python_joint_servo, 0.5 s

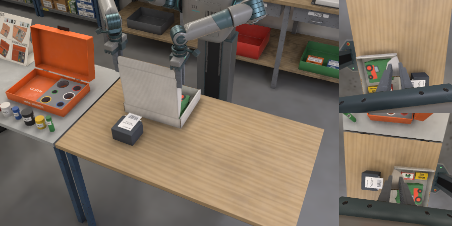R joints 122 32 -122 86 -62 80 136, 665 -233 1090, -1 -1 -100, -100 4 1, 21. L joints 122 18 -121 84 -57 77 148, 657 105 1090, -1 1 -100, 100 9 -1, 20. Torso joints 694. Base. Camera 1958 737 2183, -66 -35 -66, -45 89 -3
right.servo_j([2.136, 0.550, -2.134, 1.500, -1.080, 1.399, 2.378])
right.gripper.move(0.021)
left.servo_j([2.131, 0.323, -2.118, 1.462, -0.994, 1.340, 2.581])
left.gripper.move(0.020)
torso.move(0.694)
base.move(0.000, 0.000, 0.000)

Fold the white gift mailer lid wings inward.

right.servo_j([2.129, 0.568, -2.120, 1.504, -1.093, 1.397, 2.292])
right.gripper.move(0.037)
left.servo_j([2.126, 0.342, -2.106, 1.477, -1.013, 1.332, 2.510])
left.gripper.move(0.037)
